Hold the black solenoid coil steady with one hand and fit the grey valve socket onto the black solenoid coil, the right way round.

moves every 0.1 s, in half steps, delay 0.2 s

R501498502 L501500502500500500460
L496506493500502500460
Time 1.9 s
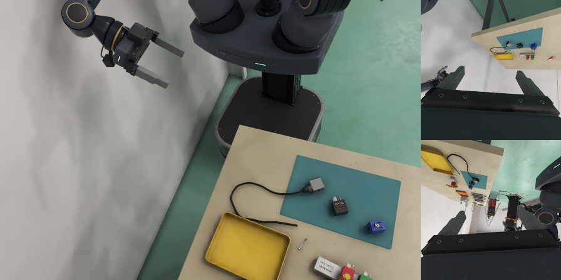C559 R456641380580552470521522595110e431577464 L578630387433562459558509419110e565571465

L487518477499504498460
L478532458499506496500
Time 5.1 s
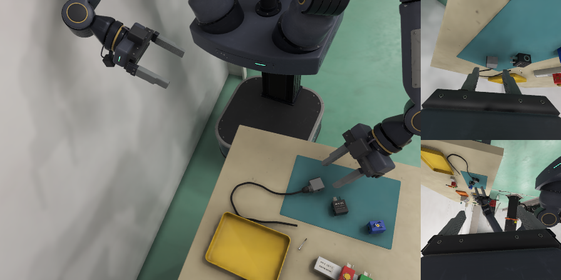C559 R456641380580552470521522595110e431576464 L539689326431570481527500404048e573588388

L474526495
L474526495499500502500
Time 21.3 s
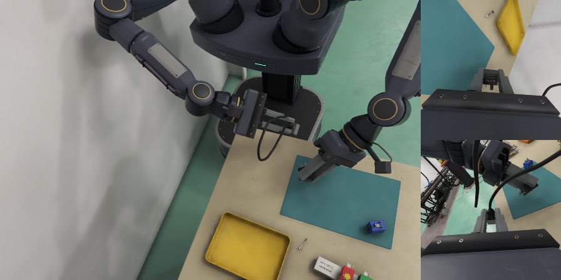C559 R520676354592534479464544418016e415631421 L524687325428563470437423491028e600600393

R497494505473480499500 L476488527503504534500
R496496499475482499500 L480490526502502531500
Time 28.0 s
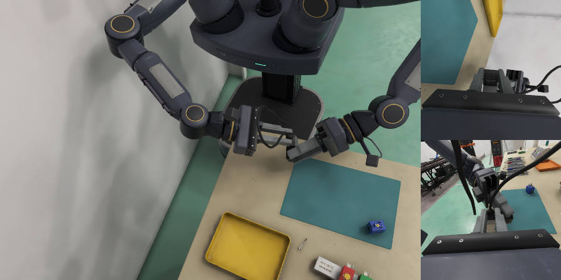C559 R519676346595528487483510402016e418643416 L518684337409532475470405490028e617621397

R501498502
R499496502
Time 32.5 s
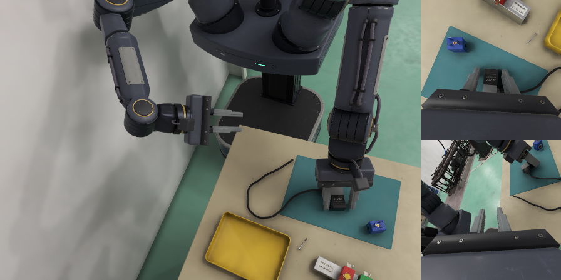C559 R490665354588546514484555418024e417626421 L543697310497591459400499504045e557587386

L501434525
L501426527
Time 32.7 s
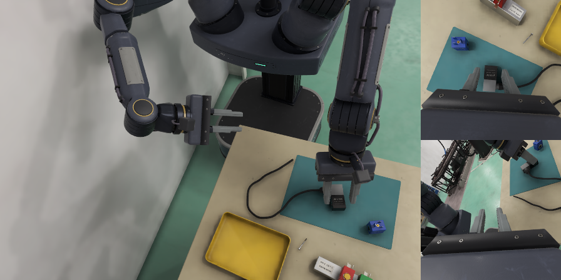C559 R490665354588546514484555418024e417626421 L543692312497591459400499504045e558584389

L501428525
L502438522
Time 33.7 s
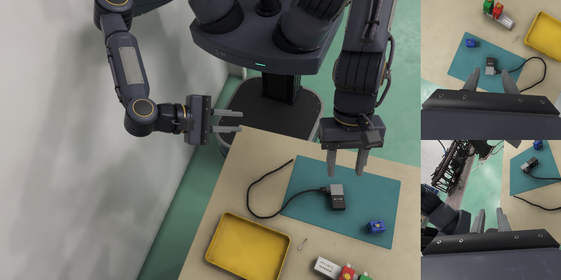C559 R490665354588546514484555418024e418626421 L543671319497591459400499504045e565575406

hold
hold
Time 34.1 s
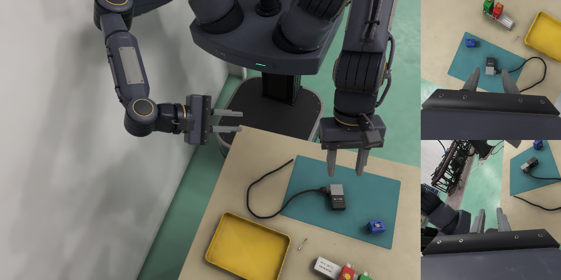C559 R490665354588546514484554418024e417626421 L543671319497591459400499504045e565575406

hold
hold
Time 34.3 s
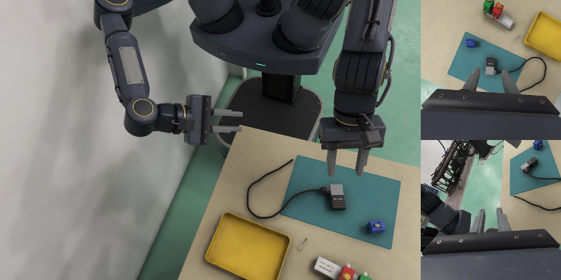C559 R490665354588546514484554418024e417626421 L543671319497591459400499504045e565575406

done
